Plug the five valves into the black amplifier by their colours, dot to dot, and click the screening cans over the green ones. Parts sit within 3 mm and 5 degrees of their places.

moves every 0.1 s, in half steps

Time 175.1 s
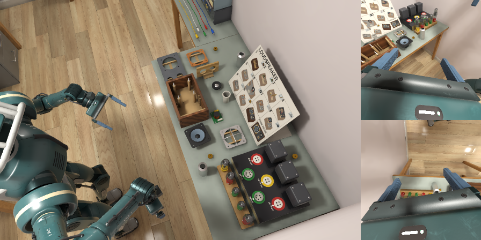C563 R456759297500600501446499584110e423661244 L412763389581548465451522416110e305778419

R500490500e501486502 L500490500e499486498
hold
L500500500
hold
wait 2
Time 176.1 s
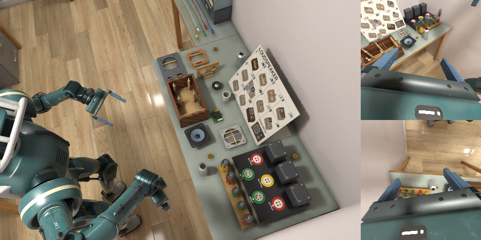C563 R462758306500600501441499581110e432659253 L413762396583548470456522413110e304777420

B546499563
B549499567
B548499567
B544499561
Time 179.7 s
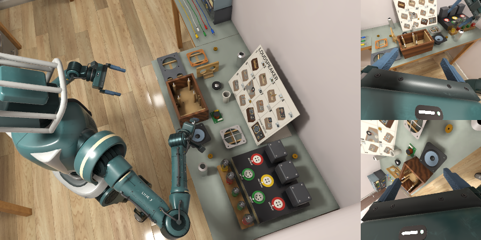C563 R495783376527581553470559425110e477732273 L412762435588548497484522404110e302777425

R544506472498478447500e428580464
R544506459492484446500e420572467
R546504448486488448500e417564469
R542504439480492450500e415556476
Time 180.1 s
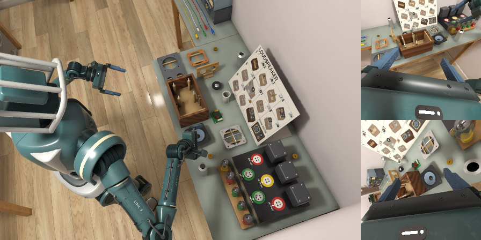C563 R505784366550570550502557418110e461748266 L412763435588548497484522404110e301777425

R539504431475496454500e416548481
R535504426472500459500e416540485
R528504424470502463500e420534490
R523502423469504468500e424526492
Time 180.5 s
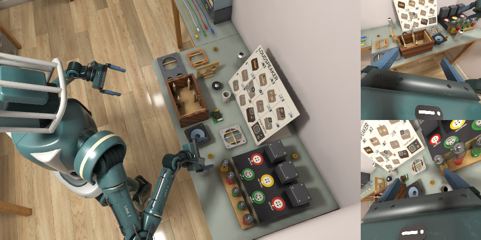C563 R511785351567564538515538409110e443757262 L412762435588548497484522404110e301777425

R518502427468504474500e431522494
R513500430469504478500e439516498
R509500438471504482500e446512498
R505500446476504485500e454508499
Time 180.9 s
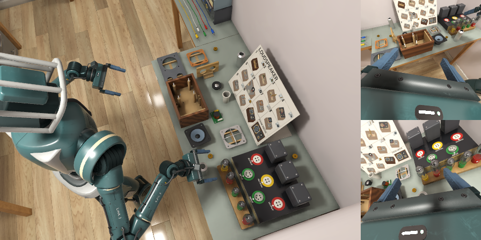C563 R513786334579558520517511402110e429760262 L412763435588548497484522404110e301777425

R502500456482504489500e463506500
R502500469484504492500e474506502
R500500480489502496500e485504504
Re493502500
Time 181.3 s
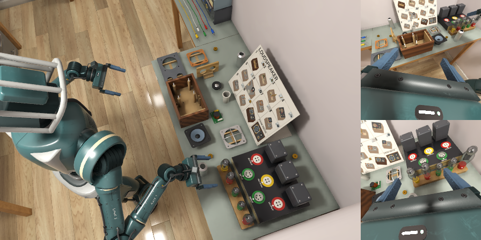C563 R513786328582556513516500401110e423761262 L412763435588548497484522404110e302777425

hold
hold
R501502502500502500460
R502508506500506500460
R505516514500512500460
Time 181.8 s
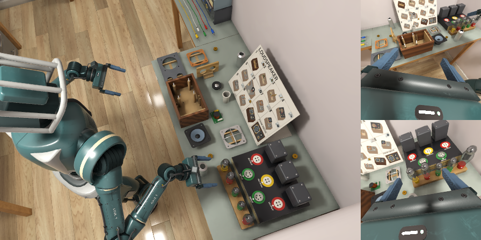C563 R513786329582556511514500401099e423762263 L412763435588548497485522404110e302777425

R509526526501522502460
R511538534501532502465
R513544540500536503500
R512548543500538503500
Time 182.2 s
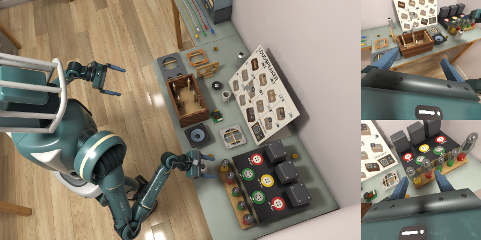C563 R515794336582557494493500400063e428776278 L412763435588548497485522404110e302777425

R511548544502540503500
R511548544502538503500
R510546543500536503500
R510542540500534503500
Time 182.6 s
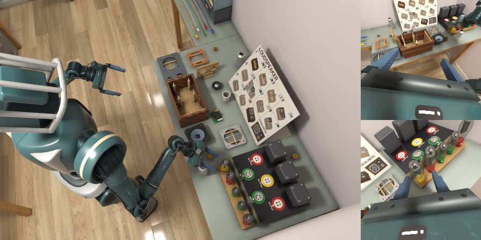C563 R517805345575559472465500406055e432787301 L412763435588548497485522404110e302777425

R506532531501526502500
R504522519501516502500
R502510509501508502500
hold
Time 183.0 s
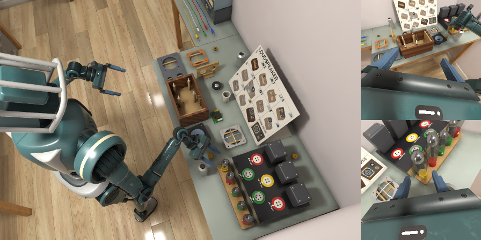C563 R518810350570560462452500412055e434789313 L412763435588548497485522404110e302777425

R500500500
hold
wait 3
R499500498
hold
